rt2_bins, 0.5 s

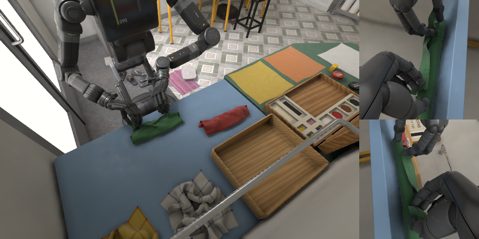R 460 -202 34, 78 0 -63, 36 82 45, 20, tips 15 30 124, 21 65 125, 4 66 125, -12 62 121, -28 67 109. L 460 -53 34, 77 0 -64, -37 82 -44, 20, tips 15 -30 124, 21 -65 126, 4 -66 125, -12 -62 121, -28 -67 109. Base. Camera 926 -244 663, -50 28 -82, 52 85 -2

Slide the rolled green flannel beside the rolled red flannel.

0 127 127 128 127 130 128 186 128 128 128 128 128 128 128 129 129 128 130 128 129 129 128 127 129 128 127 130 128 185 128 128 128 128 128 128 128 128 128 128 126 128 128 127 128 128 128 128
